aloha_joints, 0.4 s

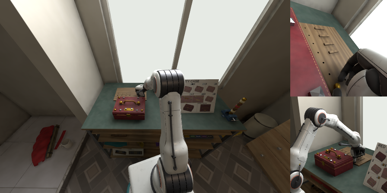R joints 10 32 97 42 25 -74, 744 -41 14, 3 0 -100, 96 28 2, 8, tips 24 45 155, 25 88 157, 9 62 105, -14 57 94, -30 56 84. Torso joints 496. Base. Camera 22 131 709, 70 -22 -68, -30 -95 0
[0.178, 0.562, 1.701, 0.731, 0.436, -1.293, 0.06, 0.024, 0.045, 0.155, 0.025, 0.088, 0.157, 0.009, 0.062, 0.105, -0.014, 0.057, 0.094, -0.030, 0.056, 0.084, 0.496, 0.000, 0.000, 0.000]

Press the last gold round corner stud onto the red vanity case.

[0.178, 0.562, 1.701, 0.731, 0.436, -1.293, 0.00, 0.025, 0.049, 0.154, 0.026, 0.082, 0.156, 0.009, 0.062, 0.105, -0.014, 0.057, 0.094, -0.030, 0.055, 0.084, 0.496, 0.000, 0.000, 0.000]
